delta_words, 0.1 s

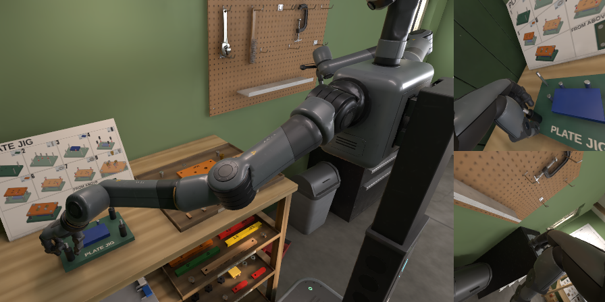R 485 381 1392, 30 93 21, 27 -29 92, 96, tips 17 -13 122, 29 106 123, 6 107 125, -18 107 121. L -435 627 550, -4 100 -1, 99 4 -13, 32, tips 17 -22 123, 26 -71 125, 6 -71 125, -13 -40 66. Base. Camera 687, 1 49 87, 100 -1 0

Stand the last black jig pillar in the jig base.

R right 0t500500500i500500500m500500500r500500500 L up 5t500500500i500500500m500500500r500500500 B500500500
